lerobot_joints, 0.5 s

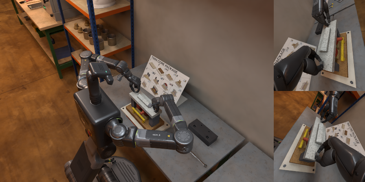R joints 100 49 -97 119 102 -51 -11, 372 -74 1056, 1 -1 -100, 20 98 0, 1, tips 17 35 123, 16 60 124, 7 43 66, -10 41 59, -21 40 53. L joints 92 67 -86 131 85 -58 14, 363 163 1056, 1 1 -100, -62 79 0, 2, tips 15 -35 123, 16 -61 125, 7 -43 65, -10 -41 58, -21 -41 53. Torso joints 345. Base. Camera -285 -828 2185, 40 60 -69, 83 -56 0
{"right_j1.pos": 100.5, "right_j2.pos": 48.5, "right_j3.pos": -96.8, "right_j4.pos": 118.9, "right_j5.pos": 101.8, "right_j6.pos": -51.1, "right_j7.pos": -10.7, "right_grip.pos": 2, "right_thumb_x.pos": 16.8, "right_thumb_y.pos": 35.1, "right_thumb_z.pos": 122.8, "right_index_x.pos": 16.1, "right_index_y.pos": 59.6, "right_index_z.pos": 124.0, "right_middle_x.pos": 6.7, "right_middle_y.pos": 43.4, "right_middle_z.pos": 65.7, "right_ring_x.pos": -9.7, "right_ring_y.pos": 41.0, "right_ring_z.pos": 58.6, "right_little_x.pos": -21.2, "right_little_y.pos": 40.4, "right_little_z.pos": 53.3, "left_j1.pos": 92.2, "left_j2.pos": 66.9, "left_j3.pos": -86.2, "left_j4.pos": 130.8, "left_j5.pos": 84.9, "left_j6.pos": -57.6, "left_j7.pos": 14.4, "left_grip.pos": 2, "left_thumb_x.pos": 14.7, "left_thumb_y.pos": -35.5, "left_thumb_z.pos": 123.2, "left_index_x.pos": 15.7, "left_index_y.pos": -60.9, "left_index_z.pos": 124.7, "left_middle_x.pos": 6.9, "left_middle_y.pos": -43.1, "left_middle_z.pos": 65.3, "left_ring_x.pos": -9.7, "left_ring_y.pos": -41.4, "left_ring_z.pos": 58.2, "left_little_x.pos": -20.9, "left_little_y.pos": -40.6, "left_little_z.pos": 53.1, "t1.pos": 344.7, "forward.pos": 0.0, "left.pos": 0.0, "turn_left.pos": 0.0}

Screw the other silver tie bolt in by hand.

{"right_j1.pos": 91.6, "right_j2.pos": 35.7, "right_j3.pos": -85.9, "right_j4.pos": 97.3, "right_j5.pos": 125.6, "right_j6.pos": -81.6, "right_j7.pos": -71.1, "right_grip.pos": 5, "right_thumb_x.pos": 15.4, "right_thumb_y.pos": 34.0, "right_thumb_z.pos": 123.0, "right_index_x.pos": 15.8, "right_index_y.pos": 60.0, "right_index_z.pos": 124.3, "right_middle_x.pos": 6.7, "right_middle_y.pos": 43.7, "right_middle_z.pos": 67.8, "right_ring_x.pos": -9.7, "right_ring_y.pos": 41.6, "right_ring_z.pos": 59.1, "right_little_x.pos": -21.5, "right_little_y.pos": 40.2, "right_little_z.pos": 54.6, "left_j1.pos": 94.2, "left_j2.pos": 53.9, "left_j3.pos": -86.3, "left_j4.pos": 140.2, "left_j5.pos": 59.6, "left_j6.pos": -90.7, "left_j7.pos": 86.4, "left_grip.pos": 7, "left_thumb_x.pos": 15.1, "left_thumb_y.pos": -34.1, "left_thumb_z.pos": 123.8, "left_index_x.pos": 15.5, "left_index_y.pos": -62.5, "left_index_z.pos": 124.9, "left_middle_x.pos": 6.3, "left_middle_y.pos": -43.9, "left_middle_z.pos": 69.9, "left_ring_x.pos": -9.6, "left_ring_y.pos": -40.4, "left_ring_z.pos": 63.0, "left_little_x.pos": -21.5, "left_little_y.pos": -39.9, "left_little_z.pos": 56.7, "t1.pos": 339.8, "forward.pos": 0.1, "left.pos": 0.0, "turn_left.pos": 0.0}
